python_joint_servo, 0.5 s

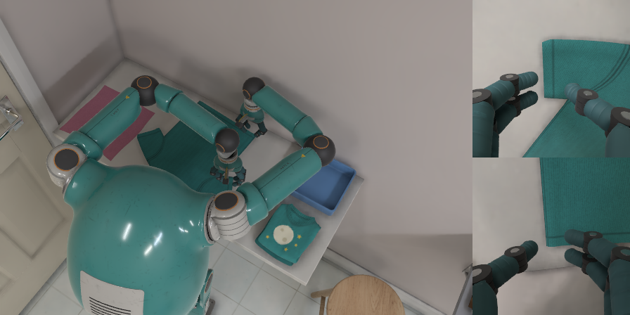R joints 97 60 -70 99 89 -87 -10, 517 -171 859, 0 0 -100, 33 94 0, 27, tips 0 -23 145, 12 22 146, -12 22 146. L joints 116 12 -79 98 91 -84 31, 302 -156 864, -1 -1 -100, -16 99 -1, 28, tips 0 23 145, 12 -22 147, -12 -22 147. Torso joints 414. Base. Camera -416 -403 2280, 49 15 -86, 30 -95 1
right.servo_j([1.690, 1.054, -1.222, 1.734, 1.551, -1.523, -0.178])
right.gripper.move(0.027)
right.move_thumb(0.000, -0.023, 0.145)
right.move_index(0.012, 0.022, 0.146)
right.move_middle(-0.012, 0.022, 0.146)
left.servo_j([2.027, 0.202, -1.376, 1.716, 1.581, -1.470, 0.534])
left.gripper.move(0.028)
left.move_thumb(0.000, 0.023, 0.145)
left.move_index(0.012, -0.022, 0.147)
left.move_middle(-0.012, -0.022, 0.147)
torso.move(0.414)
base.move(0.000, 0.000, 0.000)

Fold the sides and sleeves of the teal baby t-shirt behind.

right.servo_j([1.640, 1.031, -1.241, 1.721, 1.501, -1.477, -0.179])
right.gripper.move(0.028)
right.move_thumb(0.000, -0.023, 0.146)
left.servo_j([1.977, 0.184, -1.426, 1.704, 1.524, -1.433, 0.532])
left.gripper.move(0.027)
